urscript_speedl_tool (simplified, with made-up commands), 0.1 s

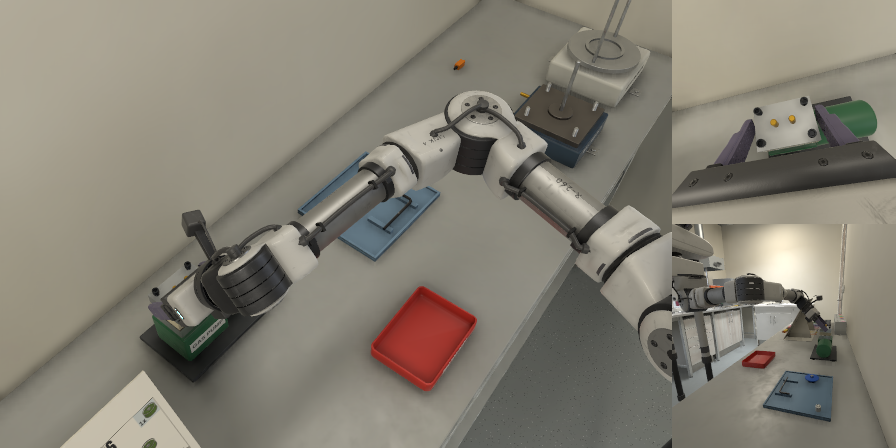R -200 736 520, -54 71 44, 63 -1 78, 83. Base. Camera 866, 2 75 66, 100 -3 0

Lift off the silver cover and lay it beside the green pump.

speedl(in_tool([0.000, 0.000, 0.000, 0.00, 0.00, 0.00]), a=5)
rq_move(98)
set_base([0.000, 0.000, 0.00])
